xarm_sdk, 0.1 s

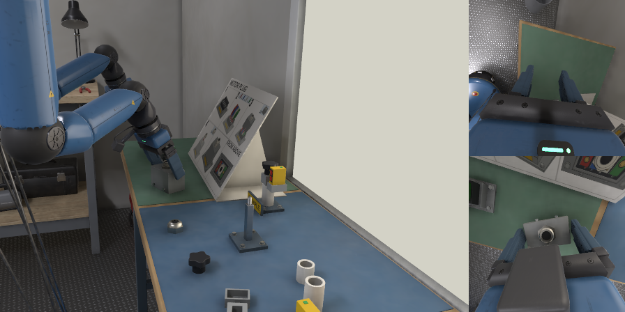R 443 -57 55, 43 1 -90, 2 -100 0, 94. L 554 344 124, 42 12 -90, 84 -42 34, 52. Base. Camera -125 -941 410, 65 71 -29, 74 -67 3
right.set_servo_cartesian([442.8, -57.3, 55.2, 179.8, -25.2, 1.3])
right.set_gripper_position(850)
left.set_servo_cartesian([554.4, 344.4, 124.3, 159.5, -15.8, 69.6])
left.set_gripper_position(468)
base.move(0.0, 0.0, 0.0)

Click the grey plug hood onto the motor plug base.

right.set_servo_cartesian([442.9, -57.3, 54.9, 179.8, -25.2, 1.3])
right.set_gripper_position(488)
left.set_servo_cartesian([554.6, 344.5, 124.2, 159.5, -15.8, 69.6])
base.move(0.3, 0.2, 0.0)
